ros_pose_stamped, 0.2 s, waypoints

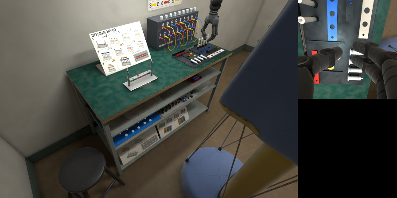R 658 -429 952, -1 0 -100, -100 -1 1, 17, tips 0 -20 176, 15 18 178, -15 19 178. Base. Camera -54 722 1474, 58 -45 -68, -62 -79 -1
pose: {position: {x: 0.6580, y: -0.4292, z: 0.9524}, orientation: {x: 0.710, y: -0.704, z: -0.003, w: 0.003}}
gripper: {position: 0.0167}
thumb: {thumb_x: 0.0000, thumb_y: -0.0204, thumb_z: 0.1764}
index: {index_x: 0.0152, index_y: 0.0185, index_z: 0.1780}
middle: {middle_x: -0.0152, middle_y: 0.0192, middle_z: 0.1781}
base: {forward: 0.0000, left: 0.0000, turn_left: 0.000}

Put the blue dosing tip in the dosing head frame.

pose: {position: {x: 0.6558, y: -0.5119, z: 0.9101}, orientation: {x: 0.709, y: -0.705, z: 0.011, w: 0.025}}
gripper: {position: 0.0164}
thumb: {thumb_x: 0.0000, thumb_y: -0.0205, thumb_z: 0.1763}
index: {index_x: 0.0152, index_y: 0.0184, index_z: 0.1776}
middle: {middle_x: -0.0152, middle_y: 0.0193, middle_z: 0.1781}
base: {forward: 0.0000, left: 0.0001, turn_left: 0.000}
